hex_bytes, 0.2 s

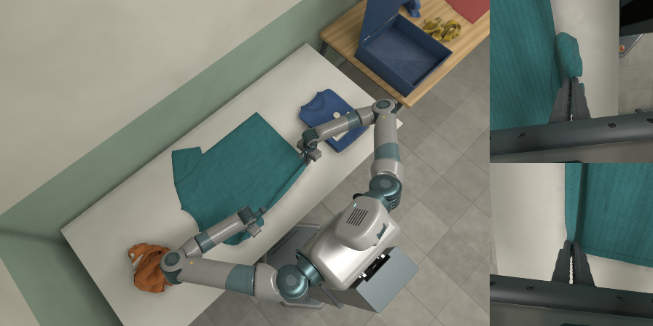R 332 1579 588, 11 99 -11, -66 16 73, 5. L 14 1540 217, 6 100 -6, 67 -9 -74, 4. Base. Camera 2425, -1 94 35, 100 1 0

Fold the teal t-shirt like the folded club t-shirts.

7FE87B77A8C18137FDF2D80B6D36DF7A0804806F30800800800
